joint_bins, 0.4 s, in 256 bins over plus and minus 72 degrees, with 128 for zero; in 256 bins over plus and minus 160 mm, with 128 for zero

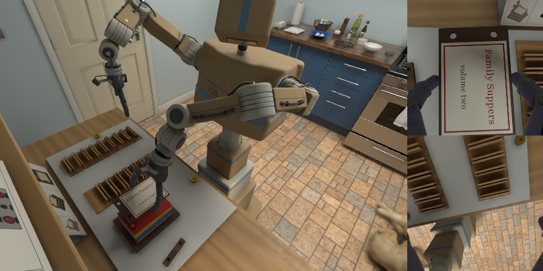R joints 140 32 -134 98 -69 37 -106, 411 -313 244, 3 2 -100, -29 -96 -2, 126, tips 0 -92 134, 0 92 135. L joints 113 -1 -125 71 -49 4 -100, 584 77 160, 51 -9 -85, 1 -99 11, 98, tips 0 58 146, 0 -57 147. Torso joints 550. Base. Camera 743 478 786, -55 -50 -67, -70 72 4

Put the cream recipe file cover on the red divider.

116 136 131 134 129 115 120 255 128 128 128 128 128 128 122 123 128 118 123 129 120 168 128 128 128 128 128 128 127 128 128 128
